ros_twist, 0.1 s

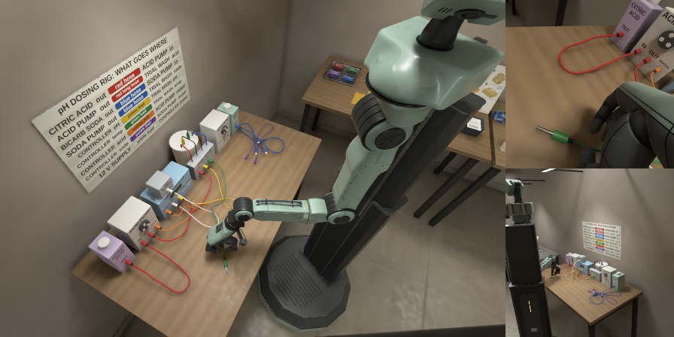R 454 -174 898, -9 22 -97, 83 -52 -19, 12, tips 22 34 129, 24 78 131, 8 52 89, -13 49 80. Base. Camera 629 222 1976, -37 -50 -78, -82 57 3

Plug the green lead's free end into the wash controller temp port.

twist: {linear: {x: 0.047, y: 0.090, z: -0.020}, angular: {x: 0.08, y: -0.52, z: 0.36}}
gripper: {position: 0.012}
thumb: {thumb_x: 0.000, thumb_y: 0.000, thumb_z: 0.000}
index: {index_x: 0.000, index_y: 0.000, index_z: 0.000}
middle: {middle_x: 0.000, middle_y: 0.000, middle_z: 0.000}
ring: {ring_x: 0.000, ring_y: 0.000, ring_z: 0.000}
cmd_vel: {linear: {x: 0.000, y: 0.000}, angular: {z: 0.00}}
